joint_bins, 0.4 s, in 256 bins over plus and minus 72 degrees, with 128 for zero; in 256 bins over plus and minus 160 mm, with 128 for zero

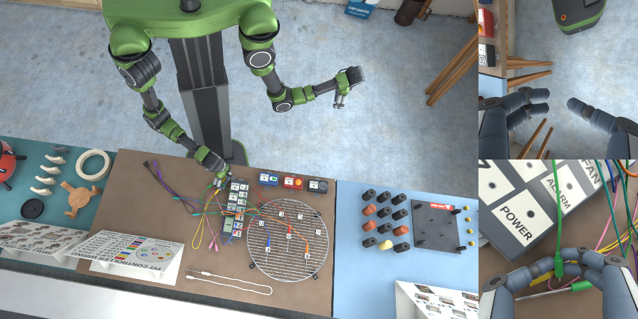R joints -40 -12 98 21 -73 83, 362 6 861, 40 -10 -91, 54 -78 33, 8, tips 0 -13 130, 12 10 131, -12 13 131. L joints 86 15 100 -26 -111 -118, 98 664 1046, 24 -18 -96, -91 30 -28, 23, tips 0 21 129, 12 -20 131, -12 -19 131. Torso joints 778. Base. Camera 900 -12 2389, -40 8 -91, 20 98 0

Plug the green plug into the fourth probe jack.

128 128 128 128 128 128 0 128 136 123 128 122 124 128 122 124 128 128 128 128 128 128 47 128 128 128 128 128 128 128 128 128 128 128 128 128
